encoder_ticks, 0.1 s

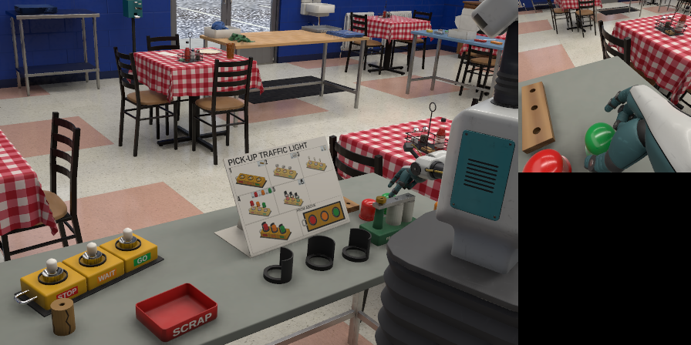R joints 12 45 61 41 -32 54, 499 -628 85, 50 29 -82, 50 -87 0, 50, tips 15 2 124, 15 91 125, 7 44 74, -10 40 66, -21 39 60. Torso joints 450. Base. Camera -322 1088 854, 59 -72 -37, -76 -65 4
2185,2562,2747,2510,1681,2665,50,15,2,124,15,91,125,7,44,74,-10,40,66,-21,39,60,450,0,0,2048

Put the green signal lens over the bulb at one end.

2221,2532,2673,2530,1715,2596,50,15,3,124,15,91,125,6,44,74,-10,40,66,-21,39,60,450,0,0,2048
